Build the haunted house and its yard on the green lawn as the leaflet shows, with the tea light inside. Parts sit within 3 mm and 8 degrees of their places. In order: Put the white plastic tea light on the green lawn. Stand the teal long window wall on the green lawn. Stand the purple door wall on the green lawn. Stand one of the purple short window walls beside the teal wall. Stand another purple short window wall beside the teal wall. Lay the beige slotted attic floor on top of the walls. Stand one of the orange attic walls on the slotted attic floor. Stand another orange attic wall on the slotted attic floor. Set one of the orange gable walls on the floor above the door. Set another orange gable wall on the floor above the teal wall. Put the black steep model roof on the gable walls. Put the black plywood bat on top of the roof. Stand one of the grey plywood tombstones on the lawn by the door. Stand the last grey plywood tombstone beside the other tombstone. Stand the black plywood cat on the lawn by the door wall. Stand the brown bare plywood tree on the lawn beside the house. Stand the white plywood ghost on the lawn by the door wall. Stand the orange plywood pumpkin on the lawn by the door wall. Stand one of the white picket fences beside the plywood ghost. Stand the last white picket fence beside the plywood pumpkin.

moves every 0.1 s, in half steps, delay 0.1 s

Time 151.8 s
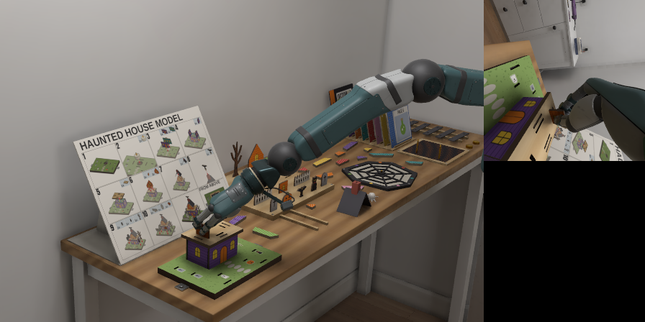C521 R485682620445578531441490420000t515539624i521553626m504554625e604601652

Rt500498500i500502500m500502500
Rt500496500i500507501m500504500
Rt500493500i500508499m500507500
Ri500513499
Rt500498500i500507498
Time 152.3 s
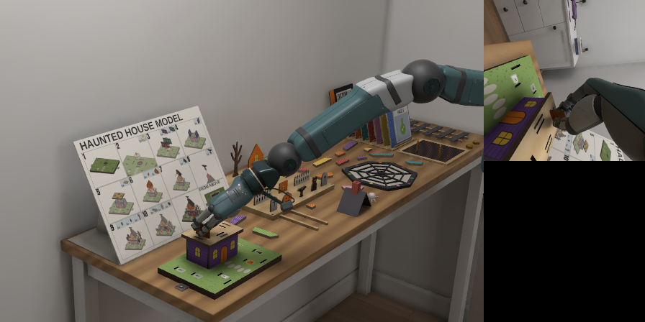C521 R485682620445578531441490420011t515533625i521558627m504560626e604601652

Ri500502500
R500488500i500498500
R500470500
R500456500
R500454500
